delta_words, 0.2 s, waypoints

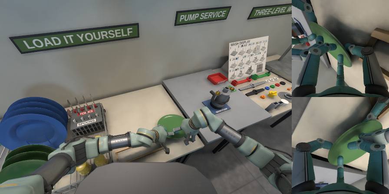R 212 669 355, -15 96 22, -55 -27 79, 42, tips 0 -29 133, 24 14 133, -25 15 133. L 127 680 357, 57 68 46, -33 70 -64, 27, tips 0 22 147, 18 -9 146, -19 -11 146. Base. Head 0 46. Camera 1473, 0 72 70, 100 0 0

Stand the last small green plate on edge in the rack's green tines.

R left 2 near 2 tipaway 0 open 3t500501499i505500501m500500500 L right 1 down 2 away 1 tipleft 1 close 9t500494500i496501500m504502500 B500500500
